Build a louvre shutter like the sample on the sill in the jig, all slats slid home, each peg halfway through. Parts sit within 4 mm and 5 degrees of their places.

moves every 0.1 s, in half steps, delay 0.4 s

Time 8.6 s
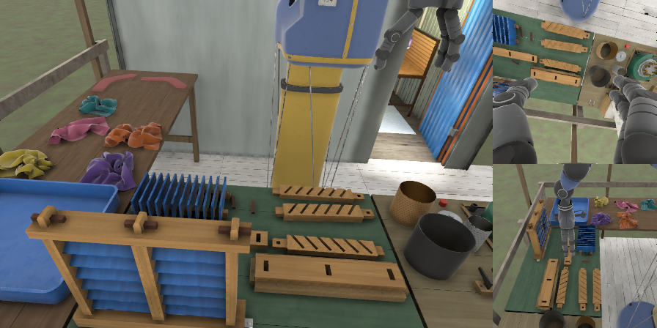C537 R601555430501600500599499512136t500420677i515578679m485578679e506440477

R455586485499464502500t500507500i500489500m500489500
R455588485500464500500t500508500i500488500m500488500
R458592485500466500500t500508500i500488500m500488500e480546480
R458592485498466499500t500509500i500488500m500488500e484544481
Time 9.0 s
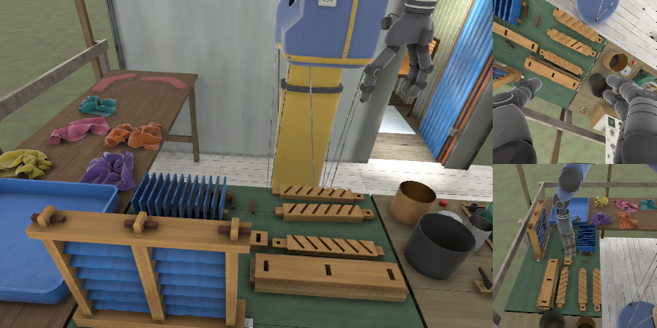C537 R591573425501600501592499539114t500428677i515565678m485565678e501447474

R459590486497468500500t500509500i500495500m500495500e486548480
R461592487497470500500t500509500i500495500m500495500e474572475
R464594487498470499500t500509500i500497500m500497500e468588473
R464596487500472500500t500509500e474586475
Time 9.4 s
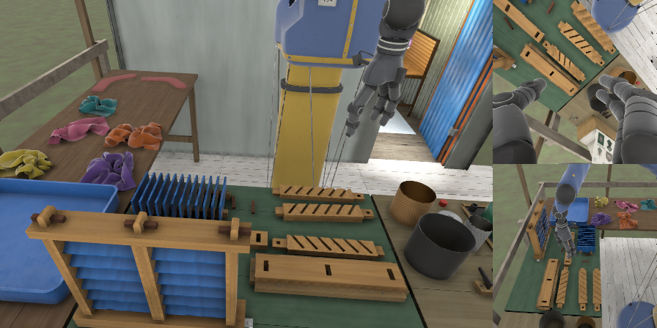C537 R581593421500600502579499562091t500437677i515551678m485551678e497456470

R465596488499474502500t500502500i500497500m500497500e471592478
R469596489497476500500t500508499i500491499m500491499e474590481
R469596489498476499500t500501500i500499500m500499500
R471596491498478499500t500509499i500495499m500495499e483586486
